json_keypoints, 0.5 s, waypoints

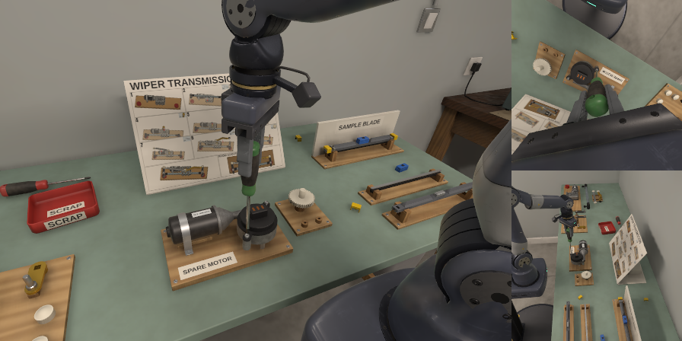R 341 190 1107, 1 1 -100, -70 71 0, 32. Base. Camera -22 348 1359, 75 -35 -56, -40 -92 4
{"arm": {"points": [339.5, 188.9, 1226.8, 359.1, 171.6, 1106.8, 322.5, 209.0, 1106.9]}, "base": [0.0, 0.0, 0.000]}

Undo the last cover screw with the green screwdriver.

{"arm": {"points": [338.9, 191.0, 1227.1, 331.7, 169.9, 1107.1, 349.2, 210.0, 1107.0]}}
